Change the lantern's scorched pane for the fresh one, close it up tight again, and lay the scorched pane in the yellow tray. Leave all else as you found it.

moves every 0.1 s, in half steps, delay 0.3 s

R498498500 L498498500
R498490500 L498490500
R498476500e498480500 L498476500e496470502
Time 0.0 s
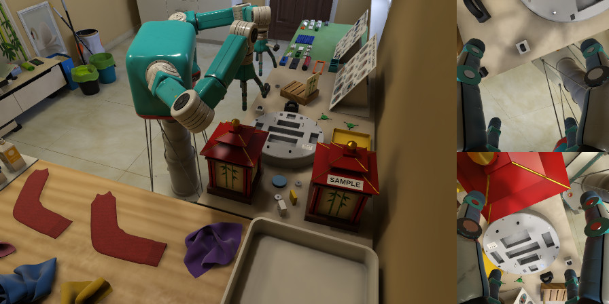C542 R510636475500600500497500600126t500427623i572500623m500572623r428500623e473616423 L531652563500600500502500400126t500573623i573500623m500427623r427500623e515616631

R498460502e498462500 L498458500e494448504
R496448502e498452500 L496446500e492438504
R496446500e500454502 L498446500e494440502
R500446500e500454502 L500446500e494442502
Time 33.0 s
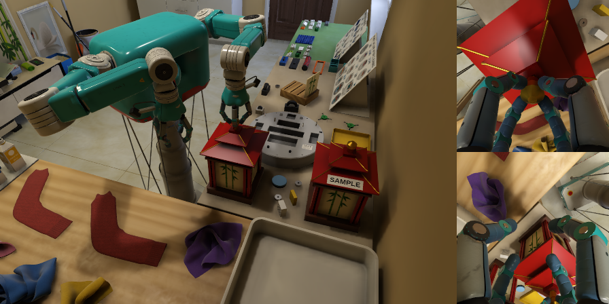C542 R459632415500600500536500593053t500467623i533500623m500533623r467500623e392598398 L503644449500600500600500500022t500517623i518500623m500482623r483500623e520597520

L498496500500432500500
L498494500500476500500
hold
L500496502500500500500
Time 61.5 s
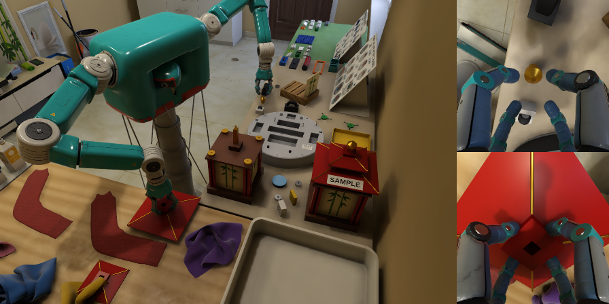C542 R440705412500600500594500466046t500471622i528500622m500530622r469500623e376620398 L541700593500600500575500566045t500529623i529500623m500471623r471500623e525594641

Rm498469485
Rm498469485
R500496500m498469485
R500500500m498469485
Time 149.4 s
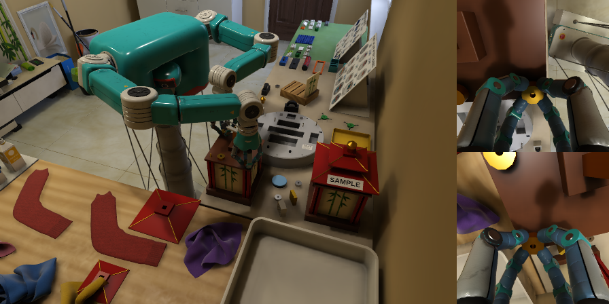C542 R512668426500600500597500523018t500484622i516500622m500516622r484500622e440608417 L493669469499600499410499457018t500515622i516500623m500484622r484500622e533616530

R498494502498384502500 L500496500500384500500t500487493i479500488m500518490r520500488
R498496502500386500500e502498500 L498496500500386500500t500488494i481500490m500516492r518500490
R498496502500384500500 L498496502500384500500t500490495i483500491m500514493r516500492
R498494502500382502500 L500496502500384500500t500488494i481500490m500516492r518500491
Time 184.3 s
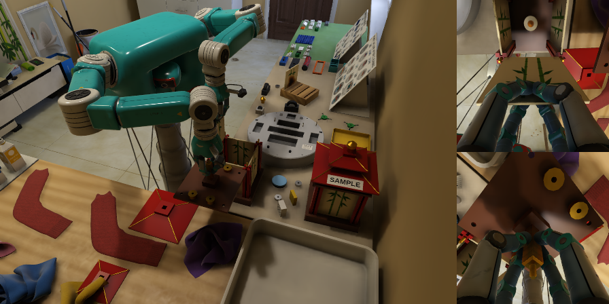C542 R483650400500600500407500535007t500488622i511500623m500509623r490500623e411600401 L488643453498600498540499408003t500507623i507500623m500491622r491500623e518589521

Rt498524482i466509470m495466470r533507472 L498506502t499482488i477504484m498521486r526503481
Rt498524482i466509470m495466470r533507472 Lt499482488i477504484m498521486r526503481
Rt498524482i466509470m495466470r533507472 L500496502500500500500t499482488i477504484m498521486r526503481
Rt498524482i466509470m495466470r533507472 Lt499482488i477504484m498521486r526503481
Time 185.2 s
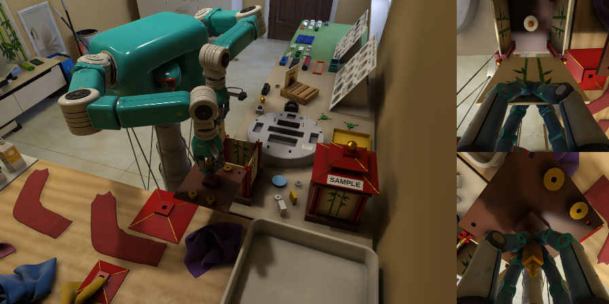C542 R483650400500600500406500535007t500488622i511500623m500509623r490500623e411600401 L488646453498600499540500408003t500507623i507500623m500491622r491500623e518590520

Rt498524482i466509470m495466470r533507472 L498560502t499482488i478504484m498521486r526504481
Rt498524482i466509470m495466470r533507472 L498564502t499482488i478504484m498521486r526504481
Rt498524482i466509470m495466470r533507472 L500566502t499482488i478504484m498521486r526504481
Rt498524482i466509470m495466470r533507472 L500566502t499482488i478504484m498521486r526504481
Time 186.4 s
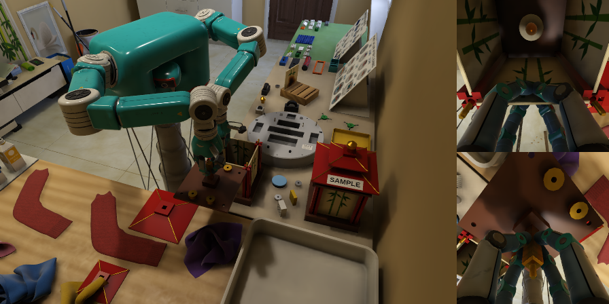C542 R483650400500600500406500535007t500488622i511500623m500509623r490500623e411600401 L488678453498600499540500408003t500507623i507500622m500491622r492500623e519607518

Rt498524482i466509470m495466470r533507472 Lt499482488i478504484m498521486r526504480
Rt498524482i466509470m495466470r533507472 Lt499482488i478504484m498521486r526504480
Rt498524482i466509470m495466470r533507472 Lt499482488i478504485m498520486r526504481
Rt498524482i466509471m495466471r533507472 Lt500490495i488502493m499511494r514502492
Rt498524482i466509471m495466471r533507472 L500498500500498500500t500501500i499500500m500501500r501500500
Rt498524482i466509471m495466471r533507472 L500496500500496500500t500501500i501500500m500499500r499500500
Rt498524482i466509471m495466470r533507472 Lt500503500i503500500m500497500r498500500
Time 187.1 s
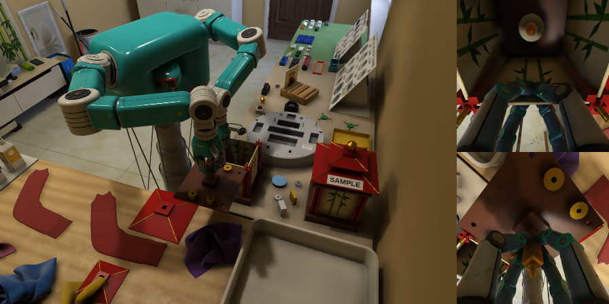C542 R483650400500600500406500535007t500488622i511500623m500509623r490500623e411600401 L488679453498600499540500408003t500507623i507500622m500491622r492500623e519608518

R502496508t498524482i466509471m495466470r533507472 L498488502t500503499i503500499m500496499r497500499
R507496522t498524482i466509471m495466471r533507472 L498474502t500508499i508500499m500492499r492500499
R516494547t498524482i466509471m495466471r533507472 L500452502500498500500t500518499i518500499m500482500r483500498
R524494571t498524482i466509471m495466471r533507472 L500428504500496500500t500516500i517500500m500485501r483500499
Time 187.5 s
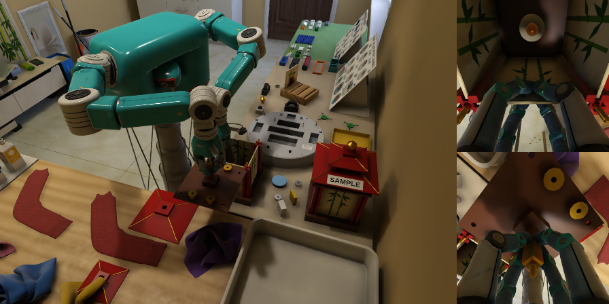C542 R483650400500600500406500535007t500488622i511500623m500509623r490500623e411600401 L488679453498600499541500409008t500510624i510500623m500489623r489500624e519608518

R529496590t498524482i466509471m495466470r533507472 L513422521500488500500t500510500i512500501m500490501r489500500
R533496596t498524482i466509471m495466470r533507472 L538432546502476500500i505500501
R535496598500502500500t498524482i466509471m495466470r533507472e549492525 L562452569502470498500
R535496598t498524482i466509471m495466471r533507472 L574474582502470498500
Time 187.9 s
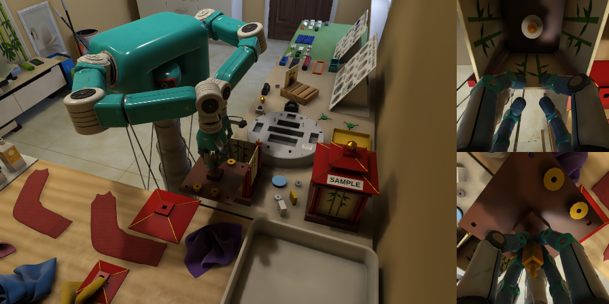C542 R487650409500600500406500535007t500488622i511500623m500509623r490500623e415600403 L488670453498600499543500410036t500525623i523500622m500476622r477500622e520603519

R533498596t498524482i466509471m495466470r533507472 L577488588500470500500
R531496592t498524482i466509471m495466470r533507472 L577494590500472500500
R526496579t498524482i466509471m495466470r533508472 L579494590502472500500
R519496557t498524482i466509471m495466470r533507472 L579492588502472500500
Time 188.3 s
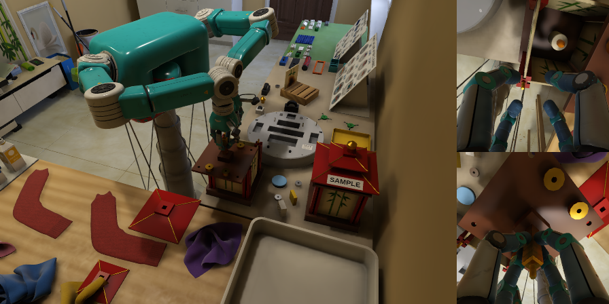C542 R495650430500600500407500536007t500488622i511500623m500509623r490500623e426599408 L500659466499600499560500420042t500527623i528500623m500472623r472500623e532594531

R508496530t498524482i466509471m495466470r533508472 L574492584502474500500
Rt498524482i466509471m495466470r533508472 L568492578502476498500
R498494502t498524482i466509471m495466470r533508472 L555494561502480498500
Rt498524482i466509471m495466470r533508472 L536496542500488500500
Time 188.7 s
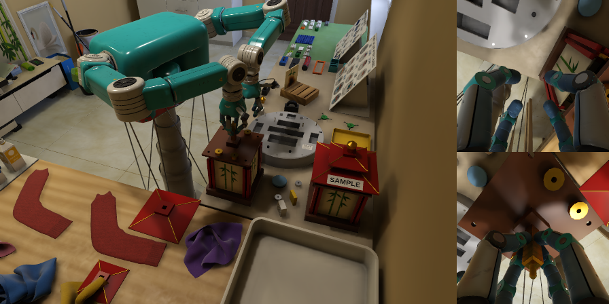C542 R501651446500600499407500536007t500488622i511500623m500509623r490500623e437600415 L518658485499600499576500435042t500527623i528500623m500472623r472500623e545592552

Rt498524482i467509471m495466470r533508472 L519496523500494500500
Rt498524482i467509471m495466470r533508472 L506496508
Rt498524482i467509471m495466470r533508472
Rt498524482i467509471m495466470r533508472
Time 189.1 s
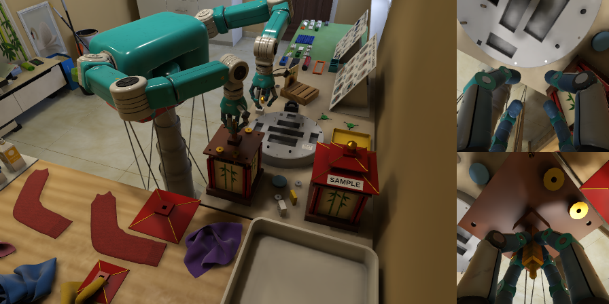C542 R501651447500600500407500536007t500488622i511500623m500509623r490500623e437600415 L530658499500600499584500446042t500527623i528500623m500472623r472500623e550591568

Rt498524482i467509472m495466471r533508472
R500496502t498524482i467509472m495466471r533508472
R500500502t498524482i467509471m495466470r533508472
R500504502t498524482i467509471m495466470r533508472
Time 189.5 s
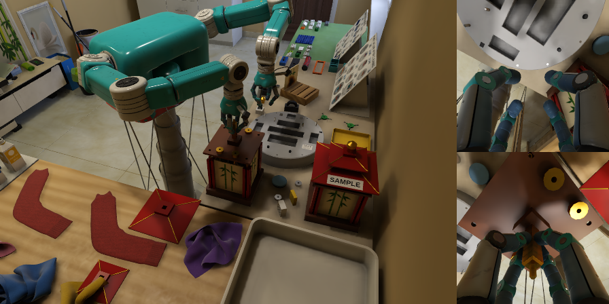C542 R501651447500600500407500536007t500488622i511500623m500509623r490500623e437600415 L531658500500600500585500447042t500527623i528500623m500472623r472500623e550591569

R500504502t498524482i467509471m495466470r533508472
R498504502t498524482i467509472m494466471r533508472
R498504502t498524482i467509472m494466471r533508472
R498506502t498524482i467509472m494466471r533508472
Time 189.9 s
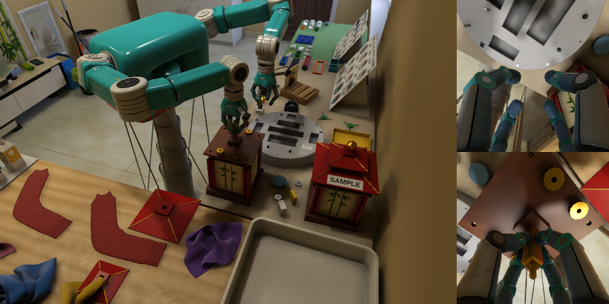C542 R502652447500600500407500536007t500488622i511500623m500509623r490500623e438601415 L531658500500600500585500447042t500527623i528500623m500472623r472500623e550591569

R498506502t498524482i467509472m494466471r533508472
R498506502t498524482i467509472m494466470r533508472
R500506502t498524482i467509472m494466470r533508472
R500506502t498524482i467509472m494466471r533508472e500502500
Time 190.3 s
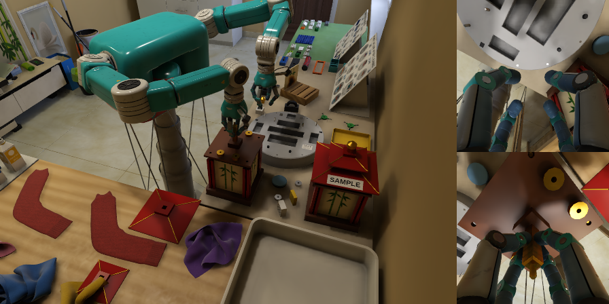C542 R502654447500600500407500536007t500488622i511500623m500509623r490500623e438602415 L531658500500600500585500447042t500527623i528500623m500472623r472500623e550591569

R498506502t498524482i467509472m494466471r533508472e500500500
R498506502t498524482i467509472m494466471r533508472e500500500
R498506500t498524482i467509472m494466470r533508472
R498502500t498524482i467509472m494466470r533508472
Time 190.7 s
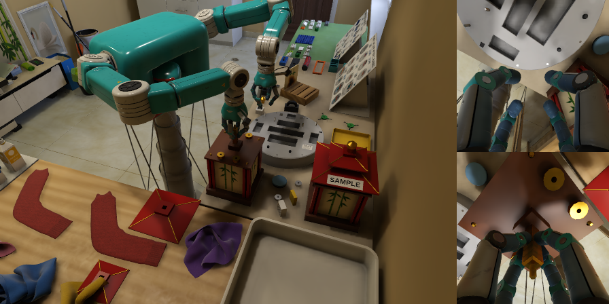C542 R502657447500600500407500536007t500488622i511500623m500509623r490500623e438603415 L531658500500600500585500447042t500527623i528500623m500472623r472500623e550591569

Rt498524482i467509472m494466471r533508472
R498496502t498524482i467509472m494467471r533508472
Rt498524482i467509472m494467471r533508472
Rt498524482i467509472m494466471r533508472
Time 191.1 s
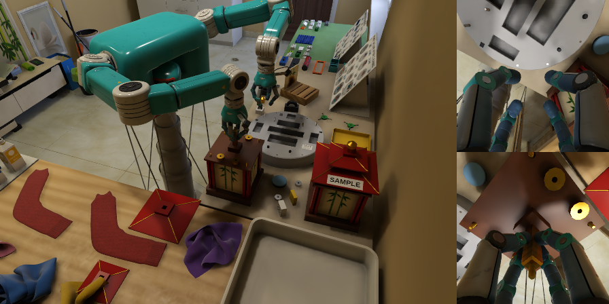C542 R502658447500600500407500536007t500488622i511500623m500509623r490500623e438603415 L531658500500600500585500447042t500527623i528500623m500472623r472500623e550591569

R498498502500498500500t499513492i480504487m498481487r519502488
R498498502500496500500t500499500i499500500m500499500r501500500
Rt500499500i501500500m500501500r499500500
Rt500498500i502500500m500503500r498500500
R498490500t500497499i503500499m500503499r497500499 L494498496500494500500
R498478502t500492499i509500499m500511499r490500499 L485500485500486500500
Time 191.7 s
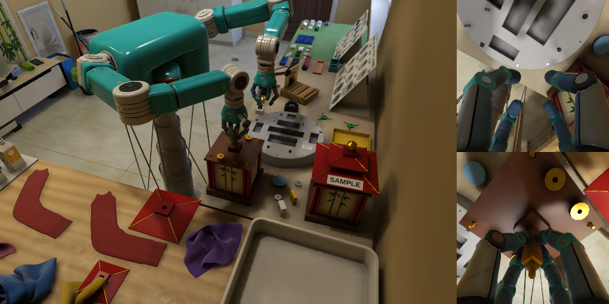C542 R502658447500600500406500535010t500486622i512500624m500510623r489500623e438603415 L531658500500600499585500447042t500527623i528500623m500472623r472500623e550591569

R498458502t500485500i515500499m500516500r484500499 L466500462500470500500
R498436500t500489501i513500500r487500500 L445502437500448500500e476490423
R499432486500508498500t500494501 L430506418500432500500
R500448466500526500500r497500501 L421508406500422498500
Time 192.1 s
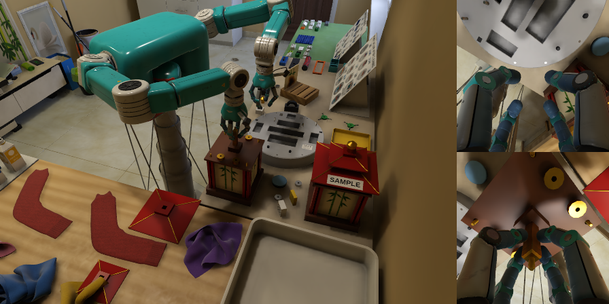C542 R502655448500600500406500535022t500481622i517500623m500516622r483500622e438602415 L529658497500600500589500454042t500527623i528500623m500472623r472500623e550591567

R501484444500542500500i501500500 L417508403500420500500
R502528426500550500500 L423506412498426500500
R502558432500550500500 L440504431498440500500
R502570458500546500500e493530490 L460502454498460500500
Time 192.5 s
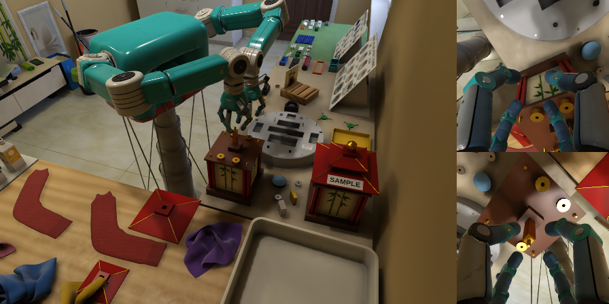C542 R502644442500600500411500546042t500472623i528500623m500527623r473500623e436597415 L514660479500600500600500505042t500527623i528500623m500472623r472500623e542590547

R501562480500536500500 L477500477500478500500
R500540494500522498500 L490498493500492500500
R498522500500510498500 L498496500
hold
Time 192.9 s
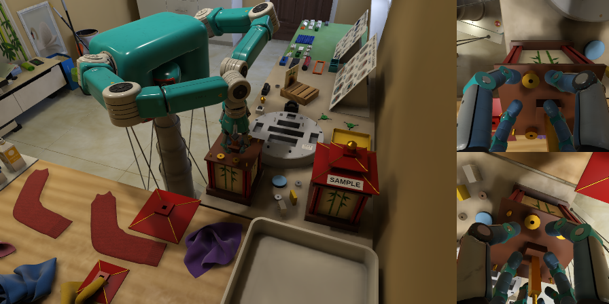C542 R503657430500600500433500575042t500472623i528500623m500528623r473500623e433602412 L502661465500600500591500542042t500527623i528500623m500472623r472500623e531591531

hold
hold
hold
R500512502 L498506502
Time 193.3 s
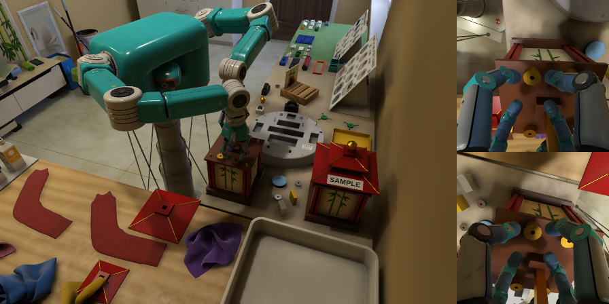C542 R503661430500600500439500579043t500472623i528500623m500528623r473500623e433605411 L502661465500600500590500544042t500527623i528500623m500472623r472500623e529591530

R500526504 L498514504
R498532502 L498526504
R498528502 L498534502
R498518502 L498530502
L500518502
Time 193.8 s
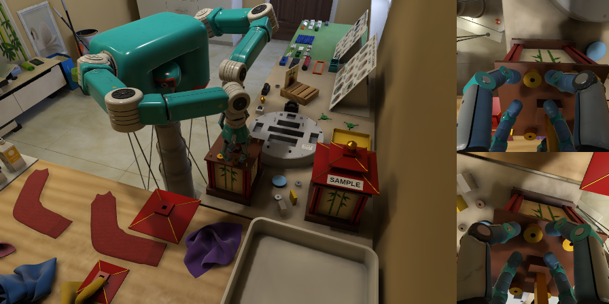C542 R503664430500600500439500579043t500472623i528500623m500528623r473500623e433607411 L502663465500600500590500544042t500527623i528500623m500472623r472500623e530592529

L500506502
L498500502
hold
hold
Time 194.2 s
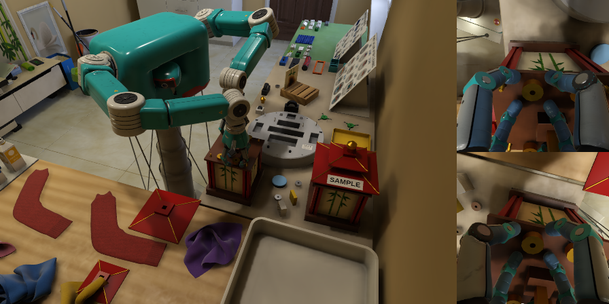C542 R503669430500600500439500579043t500472623i528500623m500528623r473500623e433609411 L502670465500600500590500544042t500527623i528500623m500472623r472500623e530595529

Rt500504500i496500500m500496500r504500500 Lt500497500i496500500m500504500r503500500
Rr505500500 Lt500496500i495500500r504500500
Rt500504500i496500500m500496500r505500500 Lt500496500m500504500
Rt500504500i495500500m500496500r505500500 Lt500496500i495500500m500505500r504500500
Rt500504500m500496500r505500500 Lt500496500i495500500r504500500
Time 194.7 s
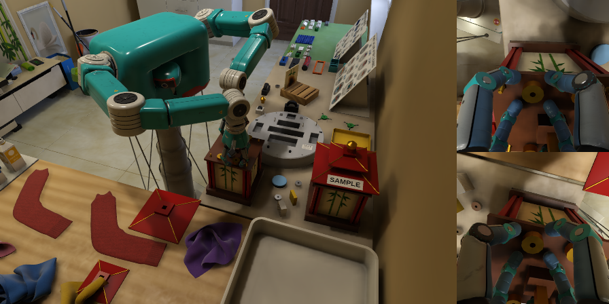C542 R503669430500600500439500579039t500474623i526500623m500526623r474500623e433609411 L502670465500600500590500544039t500526623i526500623m500474623r473500623e530596529

Rt500504500i495500500m500496500r505500500 Lt500496500i495500500m500505500r504500500
Rt500504500i495500500m500495500r505500500 Lt500496500i495500500m500505500r504500500
Rt500504500i495500500r505500500 Lt500496500i495500500m500505500r504500500
Rt500505500i495500500m500495500r506500500 Lt500496500i495500500m500505500r504500500
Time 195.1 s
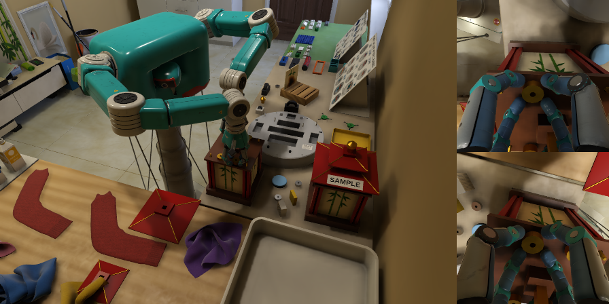C542 R503669430500600500439500579030t500479623i522500623m500522623r480500623e433609411 L502670465500600500590500544029t500521623i521500623m500479623r478500623e530596529

Rt500499500i500500499m500495500r501500499 Lt500498500i494500500m500503500r504500500
Rt500501500i497500499m500499500r503500499 Lt500499500i498500499m500501499r501500500
Rt500507496i489500494m500491495r512500494 Lt500494497i490500495m500510495r508500496
Rt500514493i481500491m500484491r519500490 Lt500488494i482500489m500518490r517500491
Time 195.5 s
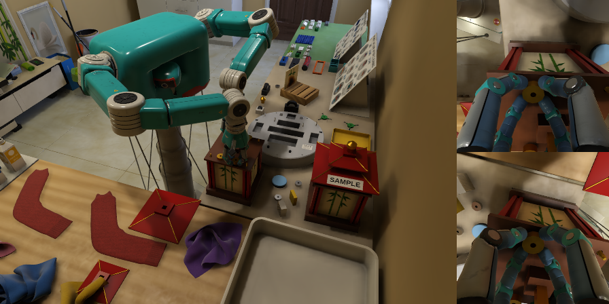C542 R503669430500600500439500579023t500482624i519500624m500518623r483500624e433609411 L502670465500600500590500544022t500518623i517500624m500482624r481500623e530596529

Rt500513494m500485492 Lt500484491i477500486m500523487r522500487
Ri483500492r517500491 Lr521500488
R498494502 L498496502
R500486502498498500500i483500491m500485492r518500490 L498484500t500488494i482500490m500518490r517500491
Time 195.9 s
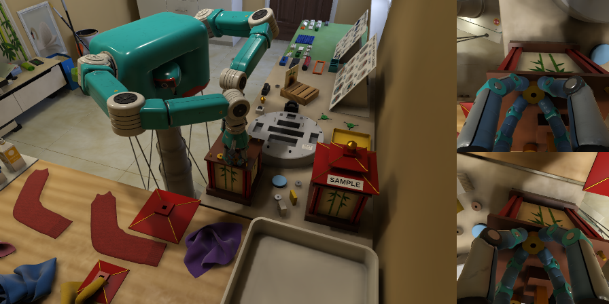C542 R503669430500600500439500579020t500483623i517500623m500516622r484500623e433609411 L502670465500600500590500544019t500516623i515500623m500484622r483500622e530596529

R500476500498488500500t500512494i482500491 L494472502500498500500t500490495i485500492m500515492r514500493
R508468498500462500500m500484492r519500490 L477462509498494500500m500515493
R516466493500436500500 L459458518500492500500
R529472490500424502500t500513493i481499490m500483491 L457466516500494500500
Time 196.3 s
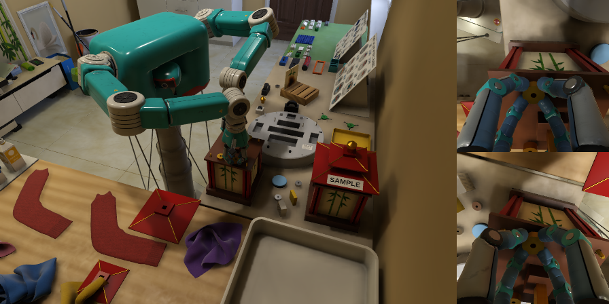C542 R503667430500600500437500578020t500483623i517500623m500516622r484500623e433608411 L501668465500600500590500544019t500516622i515500623m500484622r483500622e530595529

R537482488500426500500t500514493i480499490m500482490r521499489e531496522 L467482512500496500500
R531490490500444500500t500515492i478499488m500480489r523499487e525496519 L484492507
R518494493498464500500i478499488
R508494498i478499488
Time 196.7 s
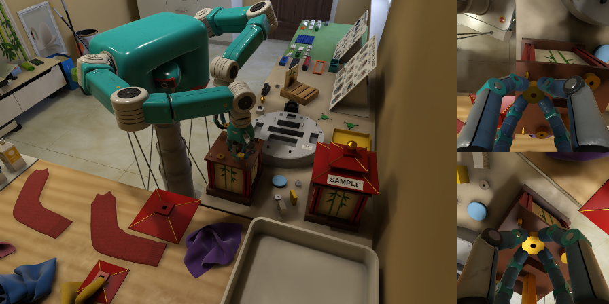C542 R508662428500600500409500541019t500483623i517500623m500516622r485500623e436607413 L494661468500600500588500548019t500516622i515500623m500484623r483500622e529590529

Ri478499488r523499487
hold
hold
R498506500500498500500 L498508502
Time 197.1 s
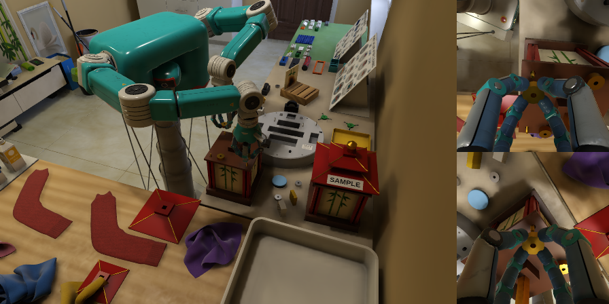C542 R511661426500600500402500520019t500483623i517500623m500516622r485500623e440606417 L493661468500600500588500548019t500516622i515500623m500484623r483500622e528589529

R498514500 L498518504
R498518502500500500500 L498522504
R498516502 L498520504
R498508502 L498512504
hold
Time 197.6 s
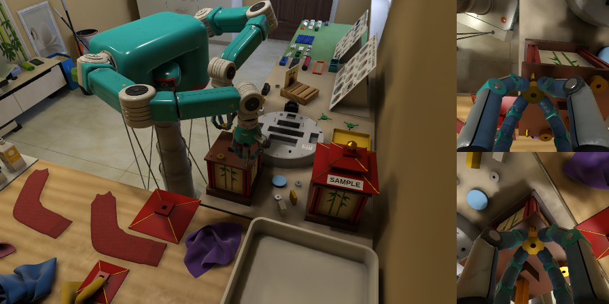C542 R511663426500600500402500519019t500483623i517500623m500516622r485500623e440607417 L493663469500600500588500548019t500516622i515500623m500484623r483500622e528590529

Ri478499488r523499487
Ri478499488r523499487
R498498502i478499488r523499487
R498502502i478499488r523499487 L498500502
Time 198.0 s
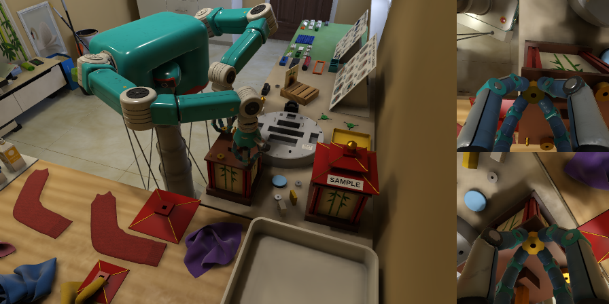C542 R511665426500600500402500519019t500483623i517500623m500516622r485500623e440609417 L493666469500600500588500548019t500516622i515500623m500484623r483500622e529591529

R498506502i478499488r523499486 L498504502
R500506502i478499488r523499486 L498508500
R498506502i478499488r523499486 L500508500
R498508500i478499488r523499486 L500506502
R498506500i478498488r523498486 L498504502
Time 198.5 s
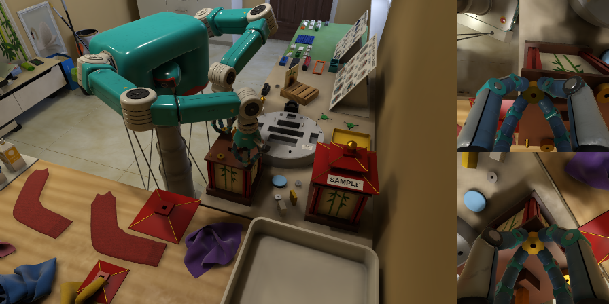C542 R511666426500600500402500519019t500483623i517500623m500516622r485500623e440609417 L493667469500600500588500548019t500516622i515500623m500484623r483500622e529592529

Ri478498488r523498486 L498502500
Ri478498488r523498486
Ri478498488r522498487 Lt500488494i483500491m500518490r516500492
Ri478498488r523498487 Lt500487493i481500489m500520489r518500490
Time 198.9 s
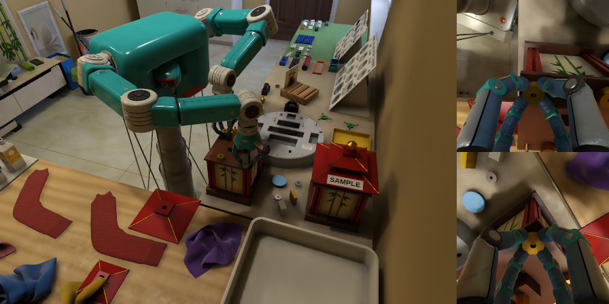C542 R512668426500600500402500519019t500483623i517500623m500515622r485500623e440610417 L493669469500600500588500548019t500516622i515500623m500484623r483500622e529593528

Ri478498488r523498487 Lt500486492i479500487m500522487r520500489
Ri478498488r523498487 L498500500500502500500
Ri478498488r523498487 L498500500500506500500
R498500500500502500500i478498488r523498487 L500498500500508500500i479500488
R498500500500506500500i478498488r523498487 L500498498500516498500
R498500500500508500500t500516491i478498488r523498486 L500500498500552498500
R498500500500516500500i478498488r523498486 L500500498500592500500
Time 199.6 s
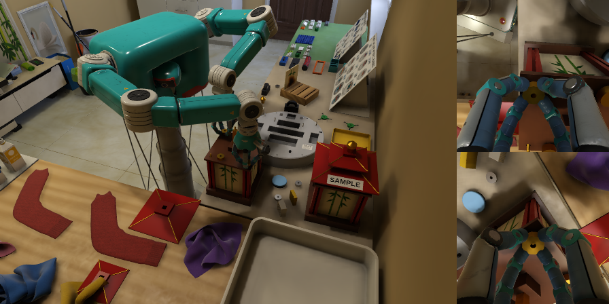C542 R512668426500600500402500520019t500483623i517500623m500515622r485500623e440610417 L493669469500600500589500546018t500516622i515500622m500484622r483500622e529593528

R498498498500552500500i478498488r523498486 L500498498500612500500
R498498498500592500500i478498488m501480489r522498487e498496500 L498498498500616500500
R498500498500612500500i478498488r523498486 L498500498500616500500
R498500498500614500500i478498488r523498486 L498500498500616500500
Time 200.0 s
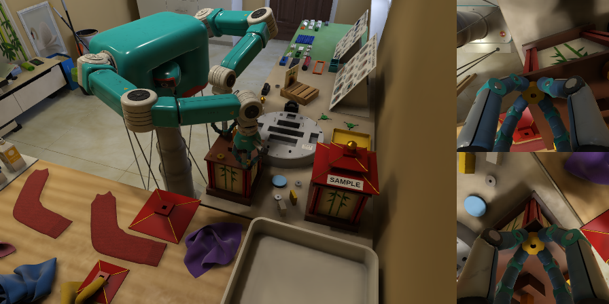C542 R512668426500600500405500531019t500484622i517500623m500515622r485500623e440610417 L493669469500600500600500500018t500516622i515500623m500484622r483500622e529595528

R496498500500614500500i478498488m501480488r523498486e500494500 L498498498500616500500
R496498500500614500500i478498488m501480488r523498486 L496500498500616500500
R496500500500616498500i479498488m501480488r523498486 L496500498500616500500
R496500500500616498500i479498488m501480488r523498486e496496498 L496498500500616500500
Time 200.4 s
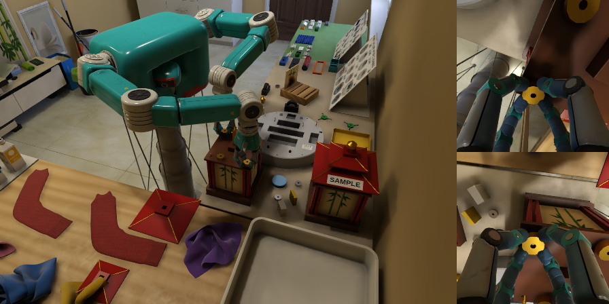C542 R512668426500600500457500590019t500484622i517500623m500516622r485500623e441610417 L493669469500600500565500424018t500516622i515500623m500484622r483500622e530598528

R496498500500614500500t500515492i479497489m501480489r523498487 L496500500500616500500
R496498500502614500500i479497489m501480489r523497487 L496500500500616500500
R496500502500614500500i479497488m501480488r523497486 L496500500500614500500
R496500502500614500500i479497488m501480488r523497486e502494502 L496500500500616498500
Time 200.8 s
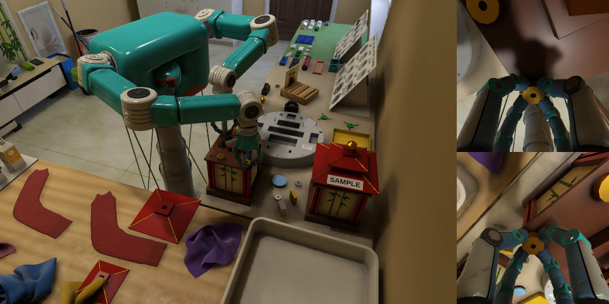C542 R512668426501600500540500591019t500484622i517500623m500516622r485500623e440609417 L493669469500600500485500401018t500516622i515500623m500484622r483500622e531601529

R496498502500614500500i479497488m501480488r523497486 L496500502500614500500
R496500502500614498500i479497488m501480488r523497486 L496500502502614500500
R496500502500614498500i479497488m501480488r523497486e498496498 L496500502502614500500t500488493i481500489m500520489r518500490
R496498502500614498500i479497488m501480488r523497486 L496500502500614500500t500486493i479500488m500521488r520500489
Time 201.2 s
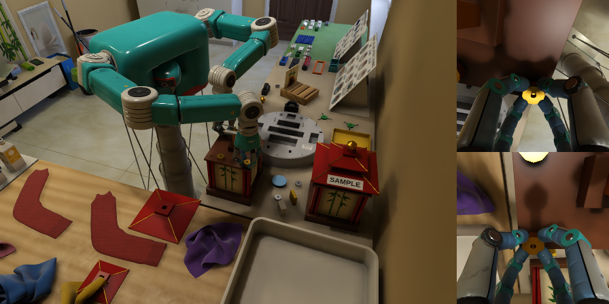C542 R512668426500600500595500530019t500484622i517500623m500516622r485500623e441608417 L493669469500600500415500447018t500516622i515500623m500484622r483500622e531602529

R498498504502614500500i479497488m501480488r523497486 L498498502500614500500
R498498504502614498500i479497488m501479488r523497486 L498500502502616500500
R498498504500614498500i479497488m501480488r523497486e502492500 L498500502502616498500
R498500502500614500500i478497488m501480488r523497486 L498500502500616500500
